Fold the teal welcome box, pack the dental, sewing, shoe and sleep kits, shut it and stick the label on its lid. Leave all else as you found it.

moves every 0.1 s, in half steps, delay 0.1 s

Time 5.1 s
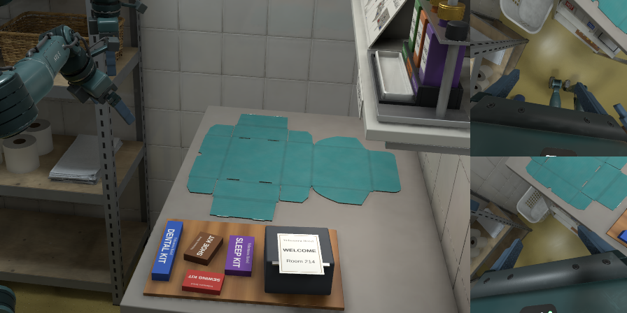C528 R440646552532589534560509421110e417597458 L427638616501600501521500402110e355594634

R522546413476540534500e512536484
R516540421477536533500e510534485
R508534430479530530500e508528488
R503528439482526524500e505520488
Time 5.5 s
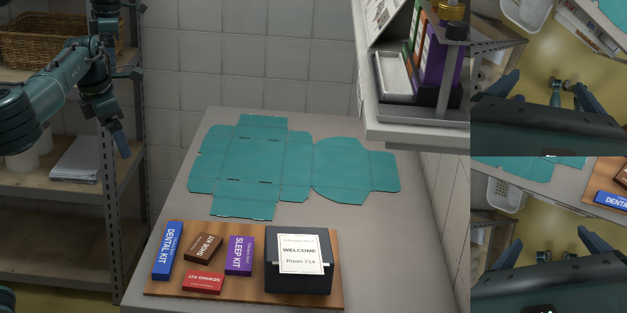C528 R443653537516598514537507407110e419604455 L427638616501600501521500402110e355594634

R499522449484520521500e505520491
R498516459487516518500e504518493
R498512472491512513500
R499508480493508508500
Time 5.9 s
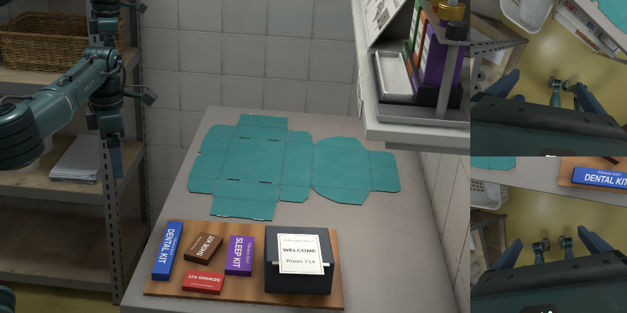C528 R443658526502600502522501403110e420607453 L427638616501600501521501402110e355595634

R498504490496504505500
hold
R500500500
hold
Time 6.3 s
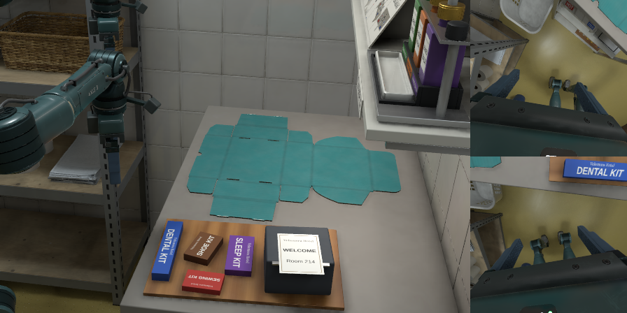C528 R442659525500600500520500402110e420608453 L427638616501600501521500402110e355594634

hold
R500500500500500500460 L502520467500500500460
R502500501500498500460 L505540436500500500460
R502500501501498498460 L507550422499500502460
R500500500501500498460 L507548422499500502460
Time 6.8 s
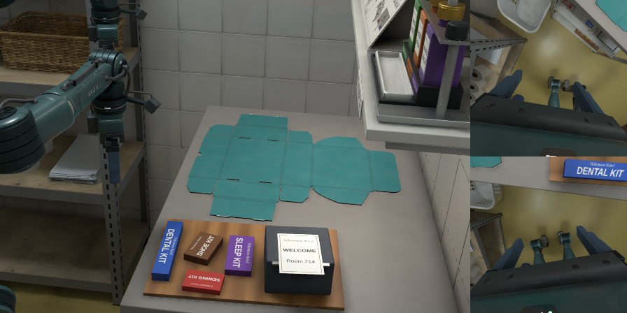C528 R443659525500600500521500402097e420608453 L428643608501600501521501402091e358596633

R500500500500500500460 L506548423500500500460e531500479
R500500500500500500460 L506548423500500500460e534500476
R500500500500500500460 L507548424499500502460e537506476
R500500500500500500460 L508546427497500500460e538506475
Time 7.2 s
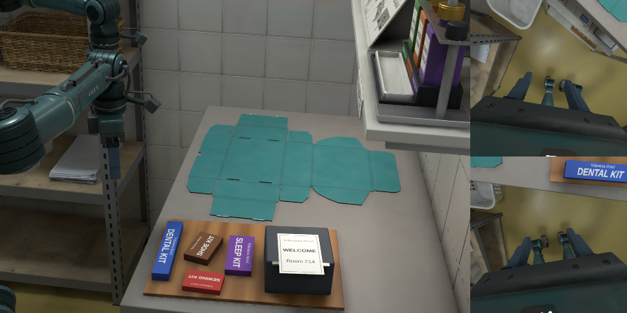C528 R442659525500600500521500402061e420608453 L429653591500600501521501402055e366596628

R500502500500500500460 L505528454498500499460
R500502500500500500460 L500510484500500500460
R500500500500500500462 L500502500500500500467
hold
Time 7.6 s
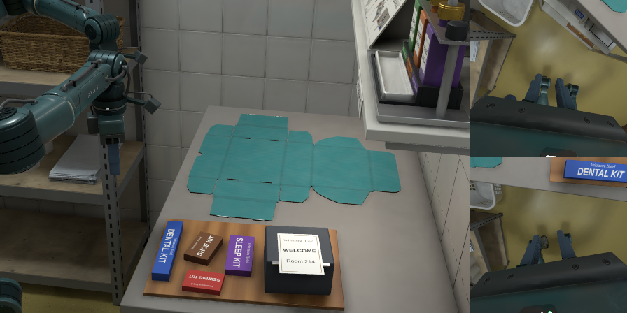C528 R443659525500600500521500402025e420608453 L430658583500600500521500402019e369597626

hold
L499498502
B503503498
B508507495
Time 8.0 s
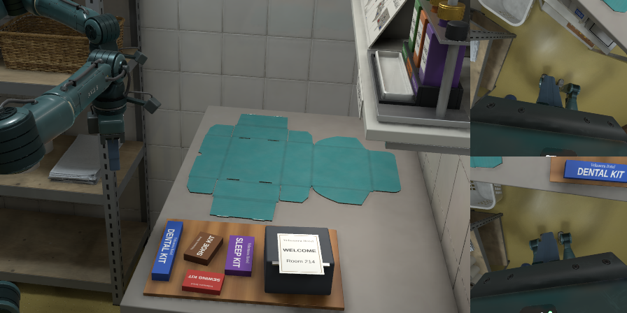C528 R443659525500600500521500402000e420608453 L430658583500600500520500402000e369597626

B513511492
B518515490
B522520487
B526523484
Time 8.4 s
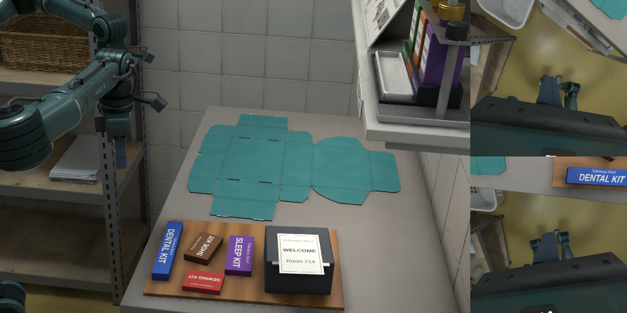C528 R448659528500600500519500402000e424608458 L436658587500600500518500402000e378597632

B530526482
B534529480
B537532478
B540534476
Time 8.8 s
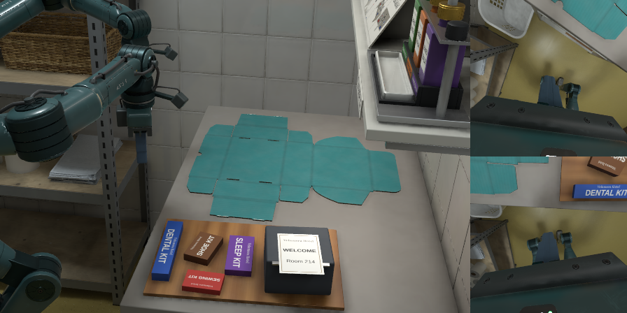C528 R459659535500600500513500401000e432608466 L451658594500600500513500401000e396597643

B542536475
B543537475
B544537474
B545538473
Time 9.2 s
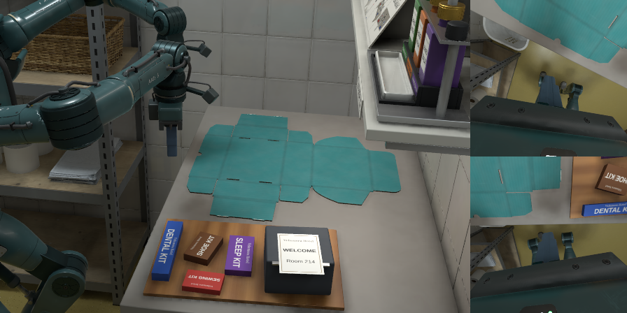C528 R477659544500600500505500400000e443608477 L474658604500600500504500400000e420597656

B545538473
B544537474
B543536475
B540535476
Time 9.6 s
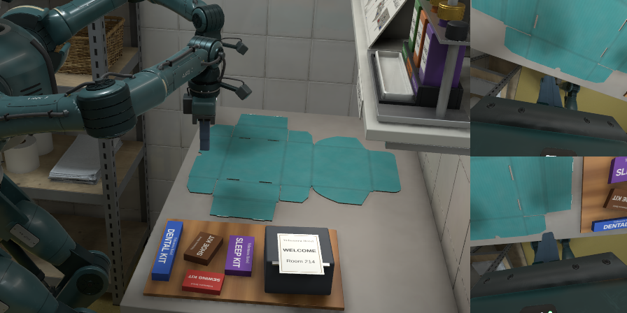C528 R492659550500600500498500400000e455608486 L493658610500600500497500400000e446597667

B538533477
B535530479
B532527481
B528524483
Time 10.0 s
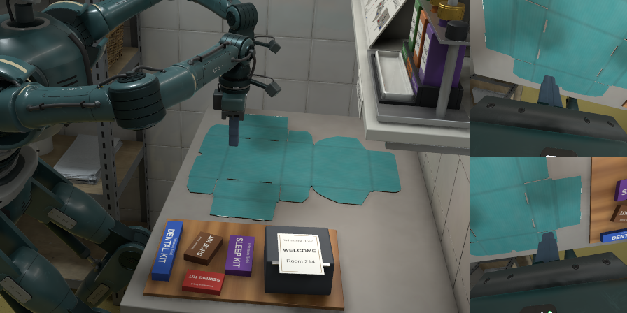C528 R509659556500600500491500400000e465608494 L514658615500600500490500400000e468597674

B524521486
B519517489
B515513491
B510509493
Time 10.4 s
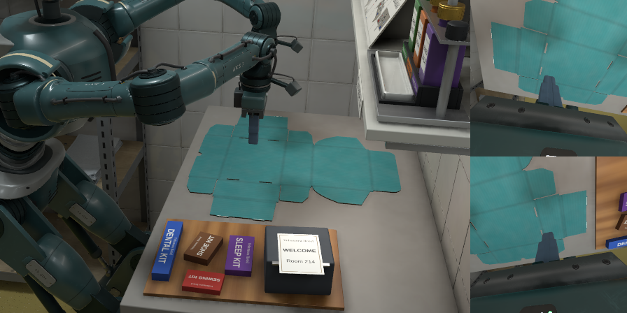C528 R516659558500600500488500401000e471608498 L524659617500600500487500401000e481597678

B505505497
hold
hold
hold
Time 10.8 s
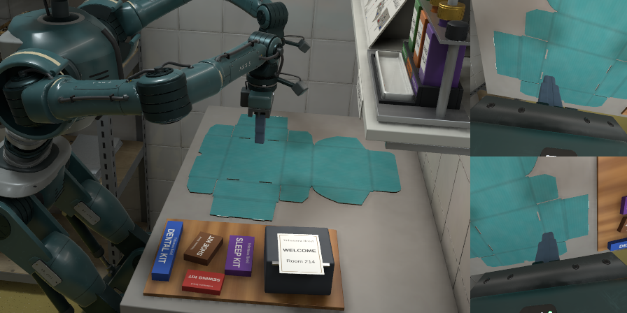C528 R518659558500600500487500401000e472608498 L526658618500600500486500401000e483597679

hold
L500500503
L502500513
R500500497 L506500524
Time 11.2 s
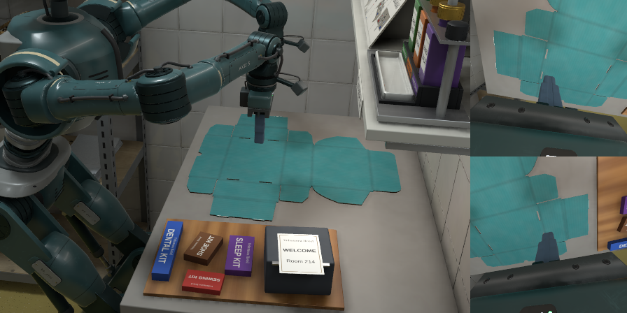C528 R518659558500600500487500401000e472608498 L526658619500600500486500401000e482597679

R498500496 L507500532
R498500496 L507502532
R500500497 L505502531
R500500497500502500500 L508500531
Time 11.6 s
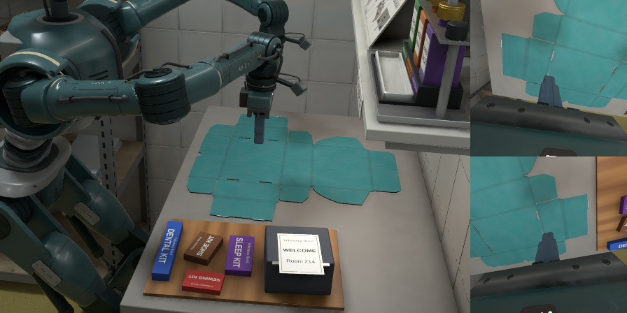C528 R518659558500600500487500401000e472608498 L527659625500600500486500401000e480598684

R498500496 L508500531
R498500496 L506500529
L503500518
L502500507
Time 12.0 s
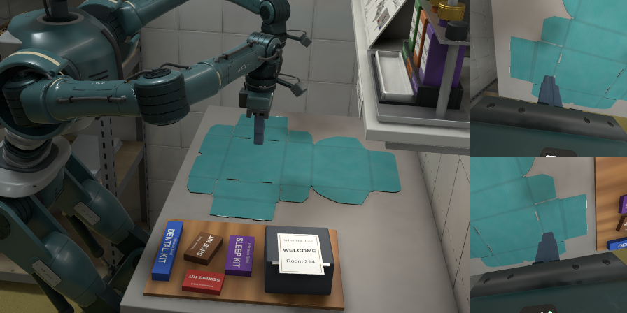C528 R518659557500600500486500401000e472608497 L529659631500600500486500401000e479599687

hold
hold
R501536498 L501536498e503508500
R503572497 L504574498e510522498
R504592495499500502500 L506592500e513530498
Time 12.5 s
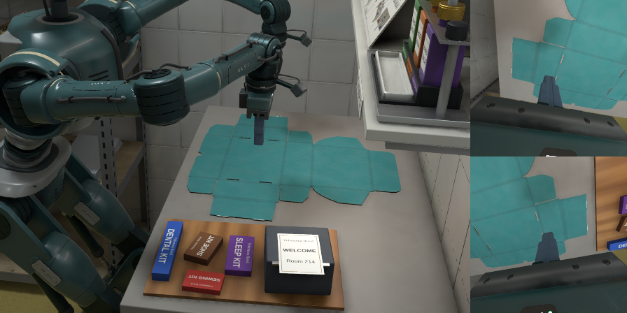C528 R518666557500600500486500401000e472611497 L529666631500600500486500401000e480602686

R504588495 L504590498
R503588497 L504588498
R503586497 L504586498
R501568498 L504570498
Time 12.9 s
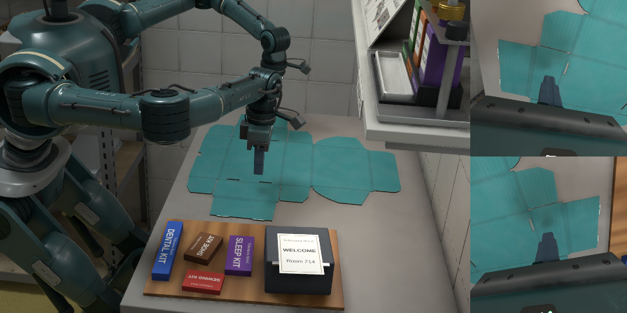C528 R519682556500600500486500401000e473620497 L530682631500600500486500401000e483609685

R500546500 L500546500498500499500
R496522507e502506504 L495522509
R489514519e503500508 L489512519
R479514537e508504518 L479514537
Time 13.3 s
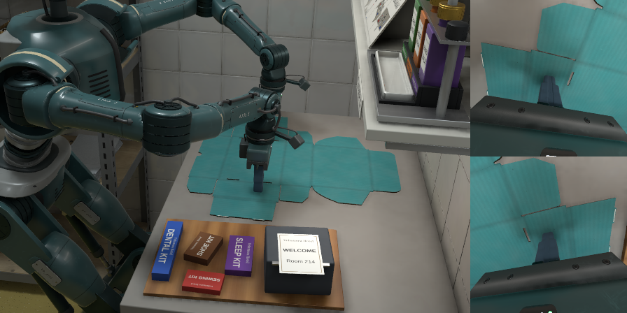C528 R518689557501600500486500401000e474622497 L530689632501600499486500401000e483612686

R470514550e509506521 L470514550
R465514552e509506521 L465514552
R465514544e507506517 L465514544
R471514528e503506508 L471514528
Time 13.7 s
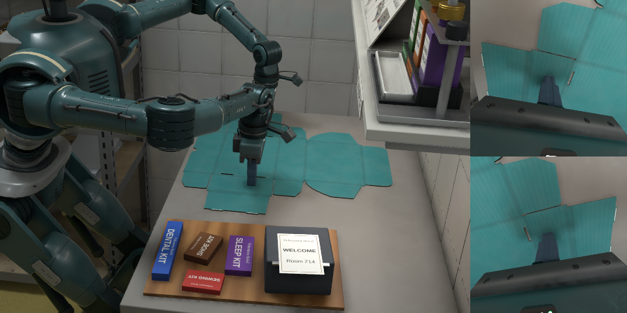C528 R514689564501600499486500401000e476622501 L525689639501600499486499401000e477612694

R475512513e500502500 L477512514e492504509
R485502505 L483502507e492496506
R493490502 L492488506
R510464488 L514464512
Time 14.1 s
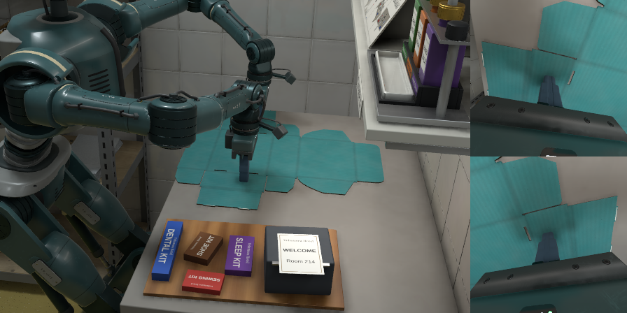C528 R510689567500600499486500401000e476622501 L521689642500600500486500401000e475611696

R532440472 L538442517
R551444457 L560446526
R561460447 L575460533
R570468441e495486493 L584468538
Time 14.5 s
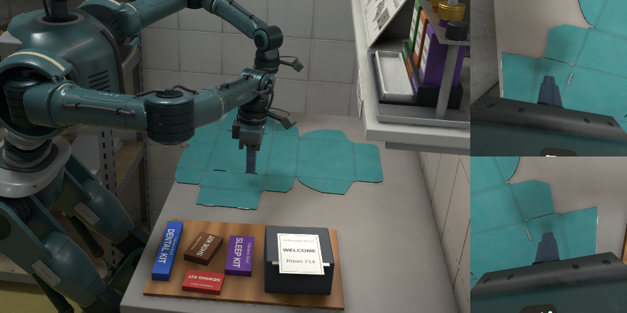C528 R518679560500600500486500401000e474618499 L531679646500600500486500401000e476609694

R566472446e499486502 L578470536
R540482466 L548480521
R513494488 L518494507
R501498498
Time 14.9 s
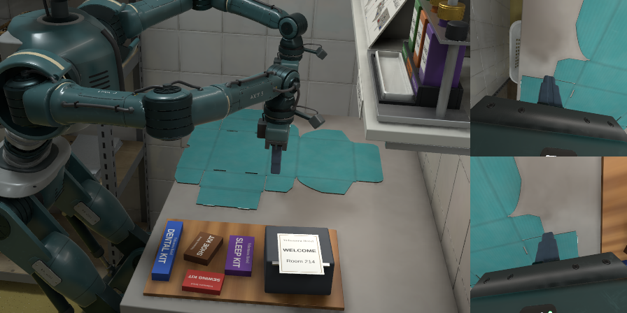C528 R528674551500600500486500401000e474616499 L543674652500600500486500401000e480608690

hold
hold
L500500500
R499514502 L498514499
R500538503 L498538496e504510498
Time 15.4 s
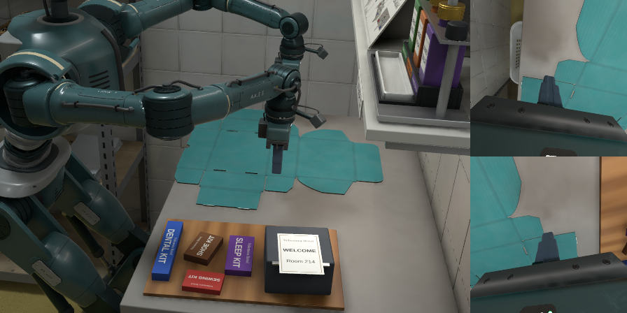C528 R528674551500600500486500401000e474616499 L543674652500600500486500401000e480609690

R500558503 L497558495e505514497
R500564503 L497564495e507516495
R499556502 L495558496
R499546502 L498546499
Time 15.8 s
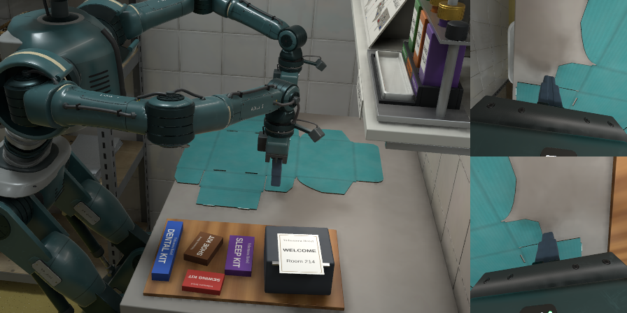C528 R528687552500600500486500401000e475622500 L543687651500600500486500401000e481612689

R500530500 L501530498
R500514500 L501512498
L500510500
hold
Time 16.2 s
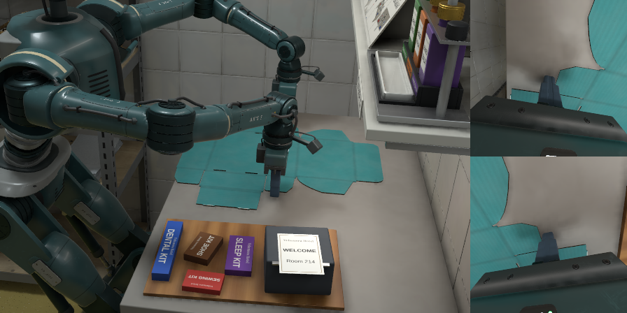C528 R528690552500600500486500401000e475624500 L543690651500600500486500401000e482614689

hold
R501506508 L499506486
R503504515 L495504475
R501504517 L495500475
L498496487497500500500
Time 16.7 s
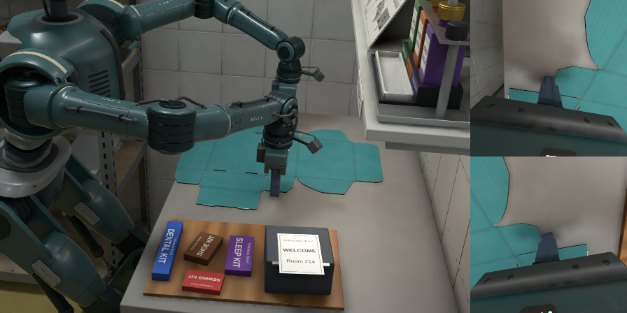C528 R528690553500600499485499401000e476624501 L542690649500600501486501401000e482614688

L499486489487500502500
L501474487477502502500
R501504511 L499462480467502498500
L499454470461502493500
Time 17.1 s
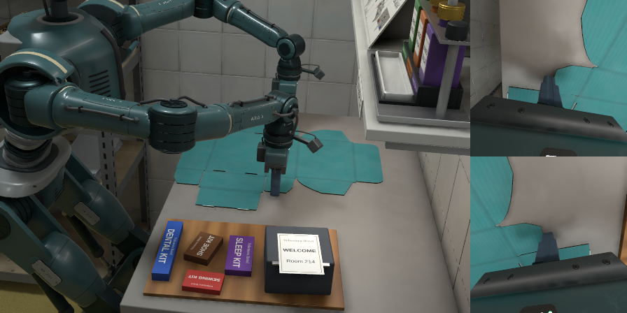C528 R528690553500600498485498401000e476624501 L542686648500599489486489402000e479614692

L497456458459504489500
L498466451462504486500
L496480444473504485500e481500518
L496486446489500485500
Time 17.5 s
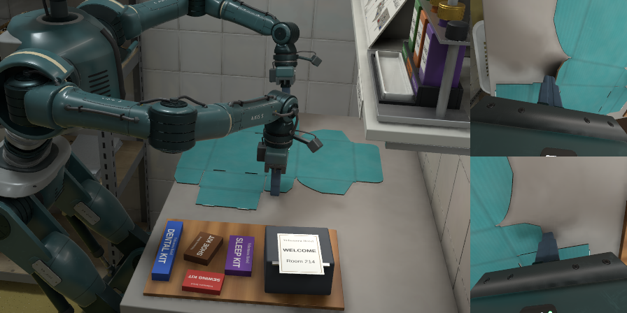C528 R529690553500600499486499401000e476624502 L541678639509593465482467407000e474615698

L496496441503498481500
L496510438511496478500
L494526437518496479500
L493540438522494484500
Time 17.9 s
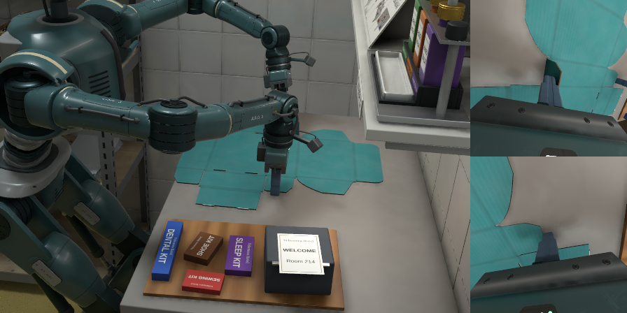C528 R529690553500600499486499401000e476624502 L541679628522593470480474406000e477612694

L494550452515496492500
L498552469
R501504511 L499536486
R501502517
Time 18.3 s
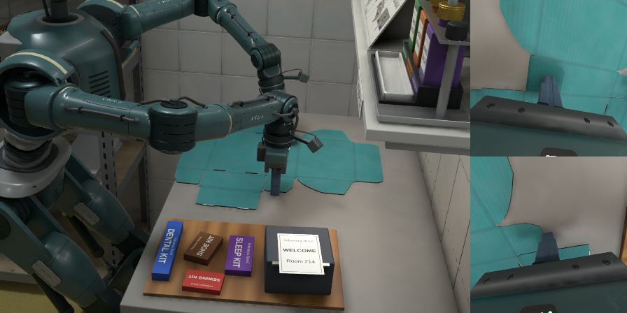C528 R529690553500600499486499401000e476624502 L540687619529593479481484403000e482613688

R503500518 L497516497499500502500
R501496517506498500500
R501486517514498499500
R503474518524498497500
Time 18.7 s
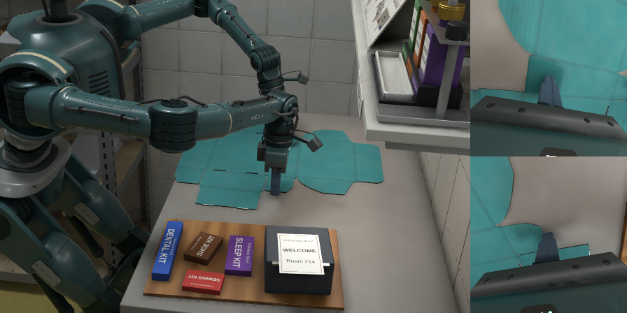C528 R529689553500600499486499401000e476624501 L540687619529593479481484403000e482613688

R503462527533498489500
R507454535538498480500e477494451
R508456546538496477500
R510466556535496478500
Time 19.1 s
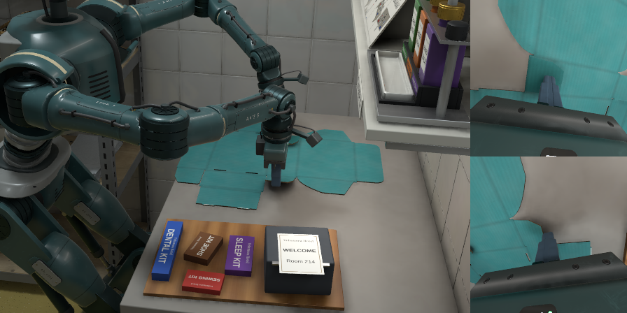C528 R529681556509598520487521403000e471623492 L540687619529593479481484403000e482613688

R511482560523496480500
R514488554506498481500
R513496559492500482500
R513508561483504483500
